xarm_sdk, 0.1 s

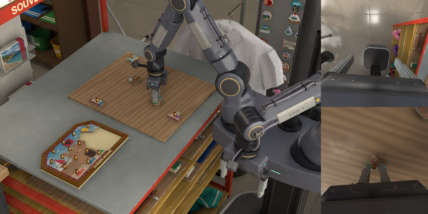R 87 -537 36, 0 0 -100, -92 -39 0, 23. L 441 65 236, 0 0 -100, 0 -100 0, 110. Base. Camera 1308 476 1281, -60 -49 -63, -62 78 -1
right.set_servo_cartesian([86.6, -536.8, 35.9, 179.9, -0.1, -66.9])
right.set_gripper_position(174)
left.set_servo_cartesian([440.8, 65.3, 235.8, -179.9, 0.1, 0.0])
left.set_gripper_position(850)
base.move(0.0, 0.0, 0.0)

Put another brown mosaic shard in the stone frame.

right.set_servo_cartesian([87.2, -536.8, 30.4, 179.9, -0.2, -66.9])
left.set_servo_cartesian([440.6, 65.5, 235.9, -180.0, 0.1, 0.0])
